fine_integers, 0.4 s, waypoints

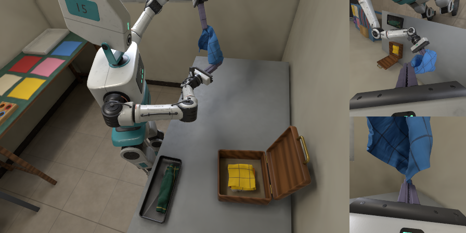R 563 215 254, 79 61 7, 61 -79 1, 2. L 486 224 488, 9 -64 -76, -13 75 -65, 2. Base. Camera 380 -800 1052, -9 63 -77, 99 -3 -15
56252,21483,25447,-17744,-6123,-19012,241,48614,22390,48801,-2327,29025,-10716,240,0,0,0

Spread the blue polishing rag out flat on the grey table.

55596,19821,26051,-18153,-6700,-18823,570,49439,23372,48599,-3011,29264,-10743,0,0,-1,1
